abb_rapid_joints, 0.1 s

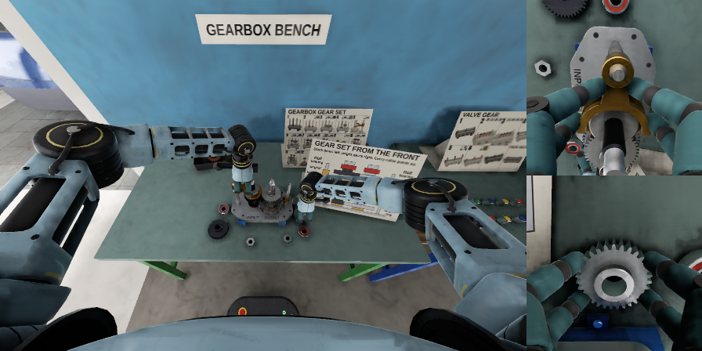R joints 67 28 -109 71 -102 56 51, 481 -168 16, 0 0 -100, -100 0 0, 46, tips 19 -31 130, 19 31 131, -19 30 131, -19 -30 130. L joints 91 19 -110 82 -89 72 65, 501 72 193, 1 5 -100, 100 3 1, 14, tips 19 17 128, 19 -14 127, -19 -38 131, -19 37 131. Torso joints 854. Base. Head 0 52. Camera 130 0 728, 62 0 -78, 0 -100 0
T_ROB_R: MoveAbsJ [66.8,28.0,-109.2,71.1,-102.2,55.6,50.6], vmax, fine, tool0;
T_ROB_R: g_MoveTo 45.6;
T_ROB_R: Set_thumb [19.0,-31.0,130.4];
T_ROB_R: Set_index [18.6,30.8,130.7];
T_ROB_R: Set_middle [-18.6,29.6,130.6];
T_ROB_R: Set_ring [-18.6,-29.8,130.5];
T_ROB_L: MoveAbsJ [90.6,19.4,-110.4,82.5,-88.8,72.3,64.6], vmax, fine, tool0;
T_ROB_L: g_MoveTo 14.2;
T_ROB_L: Set_thumb [18.9,16.7,128.1];
T_ROB_L: Set_index [18.6,-13.7,127.4];
T_ROB_L: Set_middle [-18.6,-37.5,131.0];
T_ROB_L: Set_ring [-18.6,37.4,131.0];
Set_torso [854.4];
Set_base [0.0,0.0,0.0];
Set_head [0.1,51.5];

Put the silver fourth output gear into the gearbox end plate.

T_ROB_R: MoveAbsJ [66.6,27.9,-109.2,70.7,-102.2,55.4,50.3], vmax, fine, tool0;
T_ROB_R: g_MoveTo 30.8;
T_ROB_R: Set_thumb [18.1,-15.9,127.3];
T_ROB_R: Set_index [19.6,4.8,122.7];
T_ROB_R: Set_middle [-17.6,6.6,123.6];
T_ROB_R: Set_ring [-17.6,-6.9,123.6];
T_ROB_L: MoveAbsJ [89.8,19.0,-110.7,81.8,-89.4,71.6,64.6], vmax, fine, tool0;
T_ROB_L: g_MoveTo 0.0;
T_ROB_L: Set_thumb [18.9,13.9,127.2];
T_ROB_L: Set_index [18.6,-7.1,124.8];
T_ROB_L: Set_middle [-18.6,-13.9,127.0];
T_ROB_L: Set_ring [-18.6,12.4,126.0];
